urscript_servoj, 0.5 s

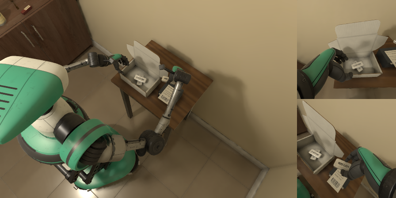R joints 44 30 -18 87 54 -88 6, 565 -205 987, -21 22 -95, 93 33 -13, 17, tips 16 24 124, 16 68 126, 7 45 63, -10 43 56, -22 42 51. L joints 24 28 -36 125 15 -82 74, 466 49 964, 12 -45 -89, -96 -29 1, 47, tips 15 -19 124, 21 -80 125, 4 -80 125, -13 -80 122, -27 -79 109. Torso joints 309. Base. Camera 56 -476 1998, 31 26 -92, 64 -77 0
servoj([0.7657, 0.5193, -0.3128, 1.5114, 0.9390, -1.5276, 0.0971]) # right
rq_move(210) # right
set_thumb([0.016, 0.024, 0.124]) # right
set_index([0.016, 0.068, 0.126]) # right
set_middle([0.007, 0.045, 0.063]) # right
set_ring([-0.010, 0.043, 0.056]) # right
set_little([-0.022, 0.042, 0.051]) # right
servoj([0.4212, 0.4963, -0.6273, 2.1779, 0.2632, -1.4341, 1.2916]) # left
rq_move(131) # left
set_thumb([0.015, -0.019, 0.124]) # left
set_index([0.021, -0.080, 0.125]) # left
set_middle([0.004, -0.080, 0.125]) # left
set_ring([-0.013, -0.080, 0.122]) # left
set_little([-0.027, -0.079, 0.109]) # left
set_torso([0.309])
set_base([0.000, 0.000, 0.0000])

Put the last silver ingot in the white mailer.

servoj([0.6033, 0.4120, -0.4801, 1.8270, 0.5955, -1.4710, 0.5403]) # right
rq_move(250) # right
set_thumb([0.017, 0.042, 0.120]) # right
set_index([0.017, 0.050, 0.121]) # right
set_ring([-0.010, 0.042, 0.056]) # right
set_little([-0.021, 0.041, 0.052]) # right
servoj([0.2903, 0.7753, -0.3242, 2.0198, 0.7445, -1.0183, 1.0119]) # left
rq_move(183) # left
set_thumb([0.015, -0.026, 0.124]) # left
set_index([0.021, -0.066, 0.126]) # left
set_middle([0.004, -0.068, 0.125]) # left
set_ring([-0.013, -0.067, 0.122]) # left
set_little([-0.027, -0.069, 0.109]) # left
set_base([0.000, 0.000, 0.0001])
